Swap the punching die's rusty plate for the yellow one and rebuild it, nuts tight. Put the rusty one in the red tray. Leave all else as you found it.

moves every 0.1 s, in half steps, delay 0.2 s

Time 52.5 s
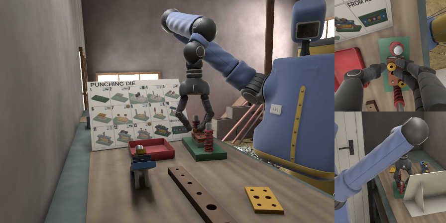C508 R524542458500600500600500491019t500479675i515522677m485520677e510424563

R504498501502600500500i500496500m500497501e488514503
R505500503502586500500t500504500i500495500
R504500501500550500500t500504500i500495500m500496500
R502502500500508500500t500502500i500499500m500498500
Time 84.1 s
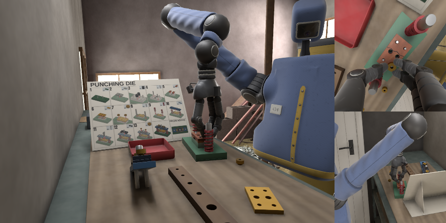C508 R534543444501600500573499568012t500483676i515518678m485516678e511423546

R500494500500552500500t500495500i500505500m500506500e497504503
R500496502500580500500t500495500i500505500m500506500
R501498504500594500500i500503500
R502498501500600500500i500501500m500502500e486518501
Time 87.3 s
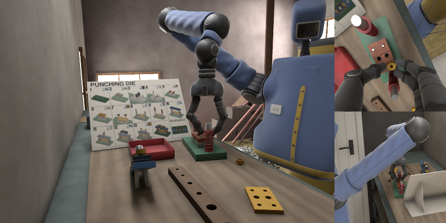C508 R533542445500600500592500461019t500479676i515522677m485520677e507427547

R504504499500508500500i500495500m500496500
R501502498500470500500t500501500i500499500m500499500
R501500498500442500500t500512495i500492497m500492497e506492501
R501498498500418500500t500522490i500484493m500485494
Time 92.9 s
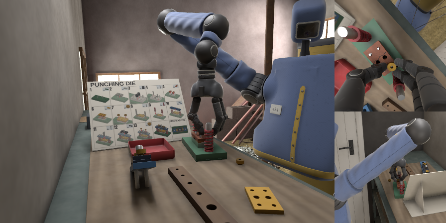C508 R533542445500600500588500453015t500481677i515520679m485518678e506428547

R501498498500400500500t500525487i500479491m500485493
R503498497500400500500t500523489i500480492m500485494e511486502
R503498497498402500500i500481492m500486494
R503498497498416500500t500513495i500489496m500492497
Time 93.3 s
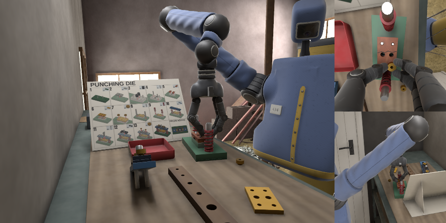C508 R533543444500600500597500522010t500483676i515517678m485515677e509425547

R504498499499442502500t500501500i500499500m500499500e506492501
R504496499500468502500t500499500i500501500m500501500
R502494500t500498500i500502500m500502500
R500494500500514500500t500497499i500503499m500504499
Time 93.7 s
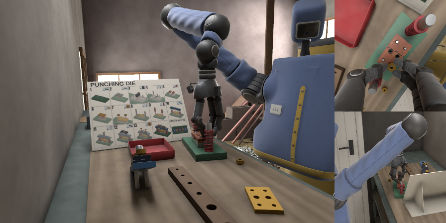C508 R534542444500600500573500568013t500482676i515518678m485516677e511423546

R500494502500552500500t500495500i500504500m500505500
R502494501500580500500t500495500i500504500m500506501e489514507
R502496501500594500500m500506501
R502498501500598500500t500498500m500502501e486516503
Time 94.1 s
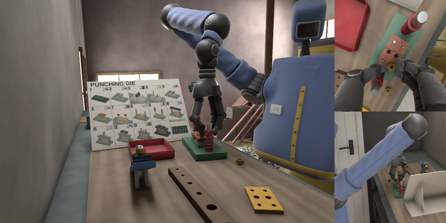C508 R534542444500600500586500551021t500478676i515522678m485521677e510423547

R502498501500600500500
R502498501500600500500t500504500i500495500m500496500e486516501
R504500501502600500500m500495500
R504500501502592500500i500495500m500495500e488516501
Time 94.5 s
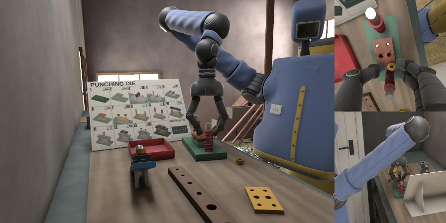C508 R533542444500600500598500482026t500475676i515524678m485524678e508426547

R504502501500558500500t500504500i500495500m500495500
R502502501500518500500t500504500i500499500m500495500
R502502500500478500500t500501500i500499500m500499500
R501500498500446500500t500509496i500491497m500492497
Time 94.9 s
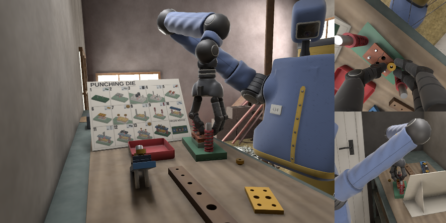C508 R534542445500600500576500435016t500480676i515519678m485519678e506429547

R501500496500422500500t500519491i500482493m500484494e506490501
R501500496500406500500t500525487i500478490m500480491
R503498497500400502500t500523489m500482492e512484499
R503496497499400502500t500523489i500479491
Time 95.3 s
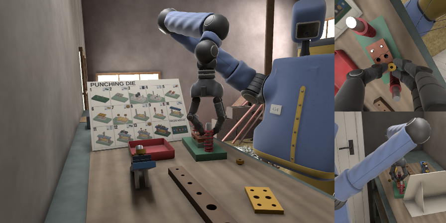C508 R533543444500600500596500471010t500483675i515517678m485515677e507428547

R503496497498402500500t500523489m500482493e513486501
R503498497500404500500t500524488
R503496497500428502500m500482492
R502496500500466502500
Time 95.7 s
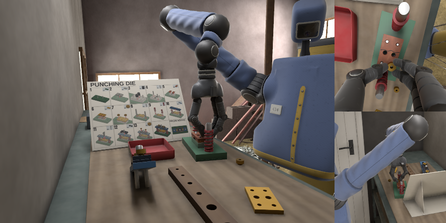C508 R534543444500600500591500542009t500484675i515516677m485515677e509425547

hold
Rt500521491i500482493m500484494
Rt500522490i500481492m500483493
R502498500500494500500t500511496i500491497m500492497
R502498500500482500500t500500499i500499500m500499500
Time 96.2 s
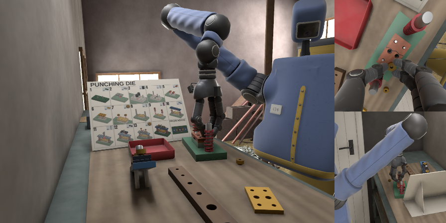C508 R534543444500600500578500563009t500484675i515516677m485515677e510423546

R502496500498482500500t500498500i500501500m500501500
R502494500t500497500i500502500m500503500
R500492500500520500500t500497499i500503499m500504499e501498504
R500494500502558500500i500503499e496504501
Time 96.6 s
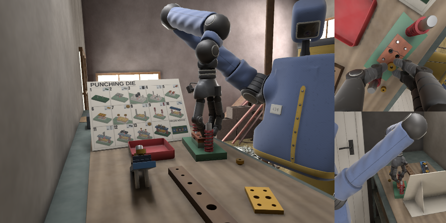C508 R534542444500600500572500569012t500482675i515518678m485516678e510423546

R502496500500586500500t500499500m500502500
R502498501500596500500m500501500e484520504
R500498502500600500500
R503498503502600500500t500498501i500502501m500502501e488516501
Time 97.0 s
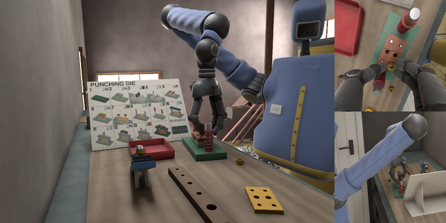C508 R534542444500600500591500541019t500479675i515521677m485520677e510424547

R505500503502600500500t500502501i500497501m500497501
R504498501502600500500t500502501e488516501
R504500501500588500500t500503501i500496500m500496500
R504502501500550500500t500504501i500495500m500496500
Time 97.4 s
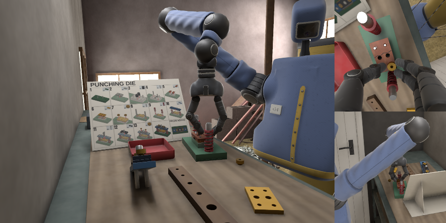C508 R534542445500600500595500469020t500478676i515522678m485521678e507427547

R504502499500508500500t500504499i500496499m500497499
R501500498500470500500t500515493i500489495m500488495
R501500498500442502500t500523488i500483492m500482492e506492499
R501500498500418502500t500520490i500485494m500485494
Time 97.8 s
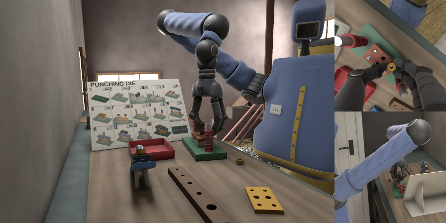C508 R534542445500600500576500436013t500482677i515517678m485517678e506429548

R503498495500404500500t500520491i500483494m500484494e510486500
R503498495500400500500t500521490m500483494
R503496497500400502500
R503498497500402502500i500483493e511486502
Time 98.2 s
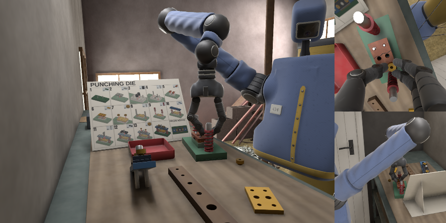C508 R533543444500600500599500484009t500484675i515516677m485515677e507427547

R503498497500406500500t500517492i500486494m500486494
R503498497498426500500t500507497i500494498m500494498
R503498497498454500500t500499500i500501500m500501500e505494503
R502496500500478500500t500498500i500502500m500502500
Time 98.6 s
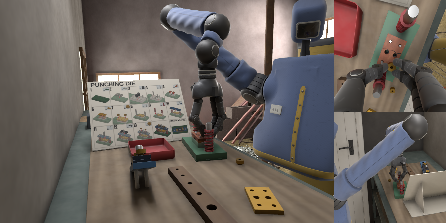C508 R534542444500600501585500553009t500484676i515516677m485515677e510424546

R502494500500494502500t500497500i500503500m500503500
R502494500500528502500t500497500i500503500m500504500
R500494502500566500500t500495500i500505500m500506500
R500498502500590500500m500506500e485518506
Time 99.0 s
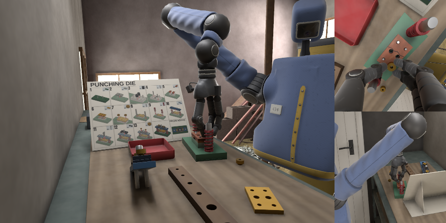C508 R534542444500600500571500570014t500481676i515518678m485517678e511422546

R500498502500596500500m500504500
R504498501500598500500t500498500e486516503
R504498501500600500500
R504498501502600500500t500503500i500496500m500496500e486516501
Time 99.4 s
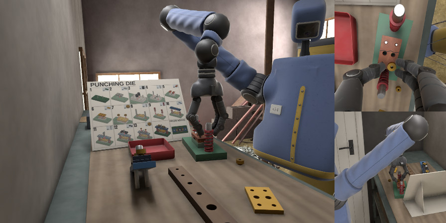C508 R533542444500600500598500520024t500476676i515523678m485523678e509425547

R502500501502600500500
R502500501500582500500e488514503
R504502501500542500500t500503500i500496500m500496500
R504500499500500500500t500503501i500496501m500496501
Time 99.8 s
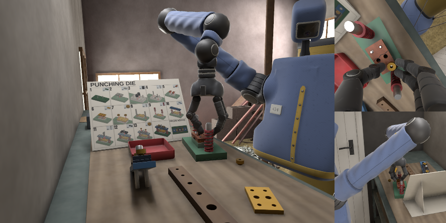C508 R534542445500600500586500449021t500478676i515521678m485521678e506428547

R503500497500464500500t500503500i500501500m500496500
R501498498500436500500t500504500m500497500e505494503
R501498498500414500500t500507497i500493497m500495498
R503498497500404500500t500517492i500484494m500487494e510488500
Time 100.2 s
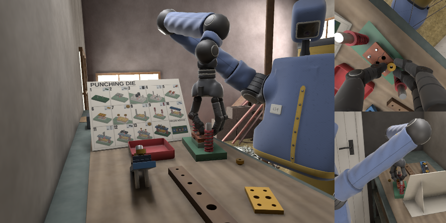C508 R534542445500600500582500443015t500480677i515518679m485517678e506429547

R503498497500400502500t500525487i500477491m500480491
R503498495499400502500i500480492e513486501
R503496495498400500500t500524488i500480492m500481492
R503496497500408500500t500519491i500485494m500486494
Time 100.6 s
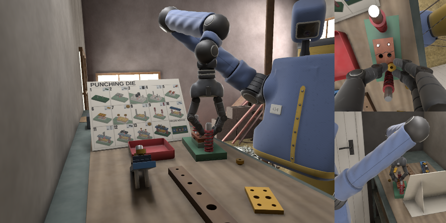C508 R534543444500600500600500506010t500483675i515516677m485515677e508426546

R503496497500432500500t500506497i500495498m500495498e508490500
R503496497500460500500t500499500i500501500m500501500
R502494500498482500500t500498500i500502500m500502500
R502492500499500502500t500497500i500503500m500503500
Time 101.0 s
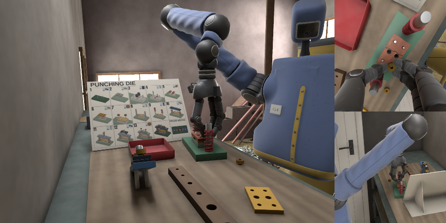C508 R534543444500600500577499564010t500483675i515516677m485515677e511423546

R502494500500536502500t500497500i500503500m500504500
R502496500500570500500t500497500e488512503
R500498502500590498500t500499500
R501496504500598500500t500498500i500502500m500503500e485518506
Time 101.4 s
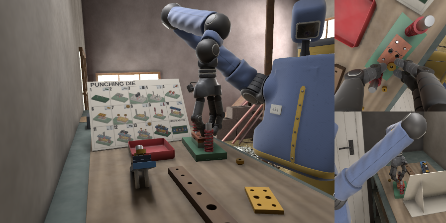C508 R534542444500600500578500562017t500479675i515520677m485519677e511423546

R503498503502600500500
R504498501502600500500t500498501i500500501m500501501e488516501
R502500501500600500500t500503501i500496501m500496501
R502500501500600500500t500503501e486516503
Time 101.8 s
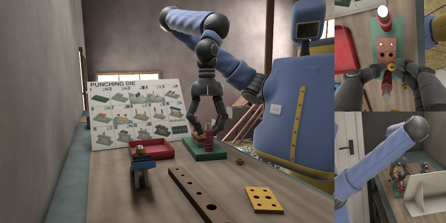C508 R533542445500600500600500498022t500477676i515522678m485522677e508426547

R504502501500574500500t500504501i500494500m500495500
R504502499500534500500t500505500i500499499m500495499
R503502497500492500500t500503499i500496499
R501500498500458500500t500513494i500489496m500489496
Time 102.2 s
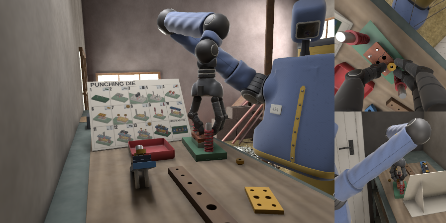C508 R534542445500600500578500437017t500479677i515519679m485519679e506428548

R501498498500430500500t500521490i500482493m500483493e506492501
R501498498500412502500t500522489i500482492
R501498496500402502500t500522490i500481492m500483493e512486499
R503498495500400500500
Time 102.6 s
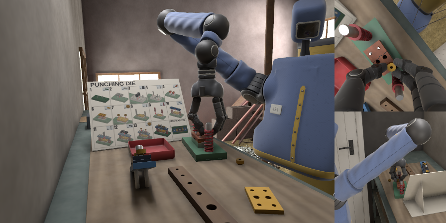C508 R534542445500600500591500458012t500482676i515517678m485516678e506428547

R503496497500400500500t500522490i500481493m500483493e511486502
R503498497499402502500
R503498497499416502500
R501496498500452500500
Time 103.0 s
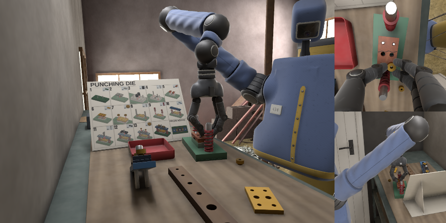C508 R534542444501600500596499528010t500483676i515516677m485515677e509425547

R502498500500484500500e504496501
R502498500t500519492i500483494m500486495
Rt500520491i500482493m500485494
R502498500500498500500t500514494i500488495m500490496
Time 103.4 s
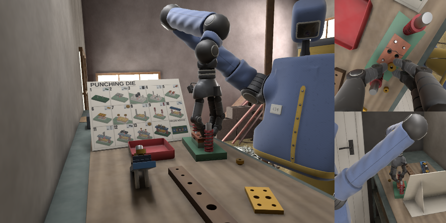C508 R534542444500600500578499563010t500483676i515516678m485515677e510423546

R502498500500486500500t500503499i500497499m500497499
R501498498500480502500t500499500i500501500m500501500
R502496500500486502500t500498500i500502500m500502500
R502494500500506500500t500497500i500503500m500503500
